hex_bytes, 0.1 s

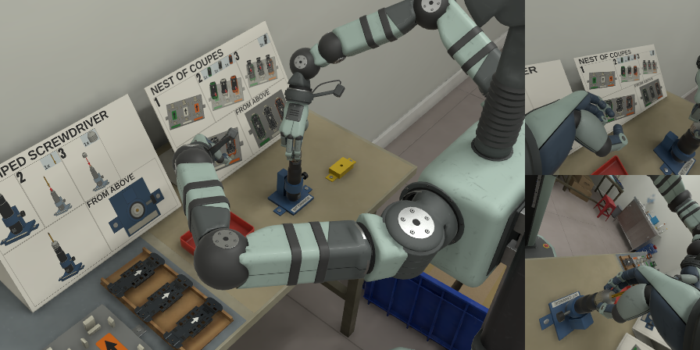R 84 953 1102, 0 100 0, -30 0 -96, 20, tips 13 23 104, 20 55 105, 5 56 105, -8 35 48. L -81 905 1036, 57 71 42, 61 -1 -80, 8, tips 14 -25 90, 15 -54 91, 5 -37 62, -8 -34 55. Base. Camera 1114, 0 68 73, 100 -1 0

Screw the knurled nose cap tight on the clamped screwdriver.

7FC7F78027F780BA84ED5800800800800800800800800800800800800800800800800800800E68800800800800800800800800800800800800800800800
